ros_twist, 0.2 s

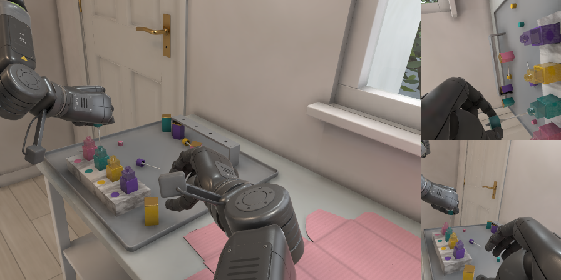R 431 -185 158, -9 71 -70, 66 57 50, 36, tips 15 21 124, 21 72 125, 4 72 125, -12 73 122, -28 75 109. L 455 131 155, 41 71 -57, -87 50 -1, 6, tips 15 -32 124, 15 -62 126, 7 -45 63, -10 -43 56, -22 -41 51. Base. Camera 149 -551 472, 62 65 -44, 74 -68 5

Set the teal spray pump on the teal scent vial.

right_twist: {linear: {x: 0.000, y: 0.000, z: 0.000}, angular: {x: 0.00, y: 0.00, z: 0.00}}
right_gripper: {position: 0.037}
right_thumb: {thumb_x: 0.000, thumb_y: 0.000, thumb_z: 0.000}
right_index: {index_x: 0.000, index_y: 0.000, index_z: 0.000}
right_middle: {middle_x: 0.000, middle_y: 0.000, middle_z: 0.000}
right_ring: {ring_x: 0.000, ring_y: 0.000, ring_z: 0.000}
right_little: {little_x: 0.000, little_y: 0.000, little_z: 0.000}
left_twist: {linear: {x: -0.001, y: -0.001, z: -0.018}, angular: {x: 0.00, y: 0.00, z: 0.00}}
left_gripper: {position: 0.000}
left_thumb: {thumb_x: 0.000, thumb_y: 0.000, thumb_z: 0.000}
left_index: {index_x: 0.000, index_y: 0.000, index_z: 0.000}
left_middle: {middle_x: 0.000, middle_y: 0.000, middle_z: 0.000}
left_ring: {ring_x: 0.000, ring_y: 0.000, ring_z: 0.000}
left_little: {little_x: 0.000, little_y: 0.000, little_z: 0.000}
cmd_vel: {linear: {x: 0.000, y: 0.000}, angular: {z: 0.00}}
